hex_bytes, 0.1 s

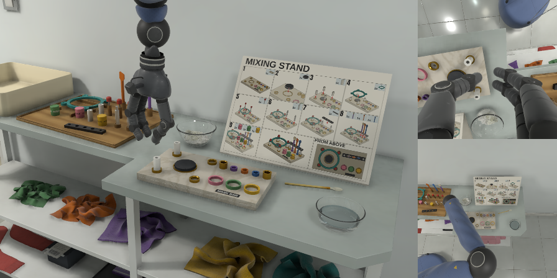R -141 411 978, -6 100 4, -80 -7 60, 22, tips 0 -22 176, 15 22 178, -15 22 178. Base. Camera 518, 1 40 92, 100 -3 0

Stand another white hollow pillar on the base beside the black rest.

77F9437E78037FA85ADA8800800800800800800800800800800800800
